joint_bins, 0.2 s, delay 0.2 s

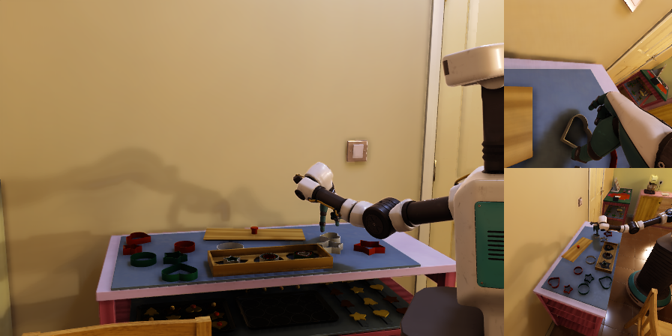R joints 66 26 40 -24 -95 77, 560 -591 63, 1 0 -100, -22 -97 0, 55, tips 15 -1 125, 15 94 125, 6 44 74, -10 40 66, -21 39 60. Torso joints 270. Base. Camera 12 989 532, 47 -87 -16, -88 -48 0

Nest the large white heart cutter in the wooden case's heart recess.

124 128 125 129 133 132 147 128 128 128 128 128 128 128 128 128 128 128 128 128 128 128 128 128 128 128
